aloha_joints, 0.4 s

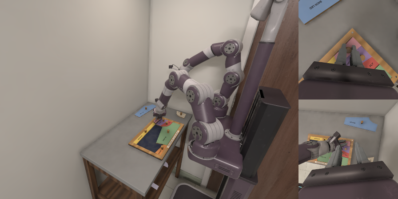R joints 11 -16 21 121 33 29 125, 415 -200 288, 51 17 -84, 31 -95 -1, 40. L joints -35 31 39 82 110 11 53, 459 -137 41, 32 -44 -84, -81 -58 0, 16. Torso joints 725. Base. Camera 24 760 691, 45 -78 -44, -86 -51 3
[-0.608, 0.546, 0.685, 1.432, 1.920, 0.190, 0.926, 0.17, 0.200, -0.288, 0.374, 2.105, 0.583, 0.513, 2.182, 0.43, 0.725, 0.000, 0.000, 0.000]

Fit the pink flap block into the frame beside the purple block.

[-0.607, 0.549, 0.727, 1.392, 1.946, 0.192, 0.899, 0.00, 0.200, -0.288, 0.374, 2.105, 0.582, 0.513, 2.182, 0.43, 0.725, 0.000, 0.000, 0.000]
